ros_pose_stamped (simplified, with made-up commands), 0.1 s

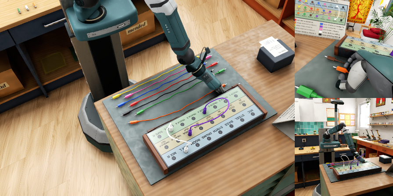R 550 421 6, -2 53 -85, 100 4 0, 12, tips 17 28 106, 18 66 108, 6 44 74. Base. Camera 1245 -135 1147, -56 16 -81, 38 92 -7
pose: {position: {x: 0.5501, y: 0.4212, z: 0.0062}, orientation: {x: -0.664, y: -0.694, z: -0.192, w: 0.199}}
gripper: {position: 0.0121}
thumb: {thumb_x: 0.0172, thumb_y: 0.0277, thumb_z: 0.1065}
index: {index_x: 0.0177, index_y: 0.0659, index_z: 0.1079}
middle: {middle_x: 0.0063, middle_y: 0.0436, middle_z: 0.0742}
base: {forward: 0.0000, left: 0.0000, turn_left: 0.000}

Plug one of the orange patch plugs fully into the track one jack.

pose: {position: {x: 0.5503, y: 0.4212, z: 0.0049}, orientation: {x: -0.665, y: -0.694, z: -0.192, w: 0.198}}
gripper: {position: 0.0074}
thumb: {thumb_x: 0.0172, thumb_y: 0.0327, thumb_z: 0.1065}
index: {index_x: 0.0177, index_y: 0.0609, index_z: 0.1079}
middle: {middle_x: 0.0063, middle_y: 0.0439, middle_z: 0.0746}
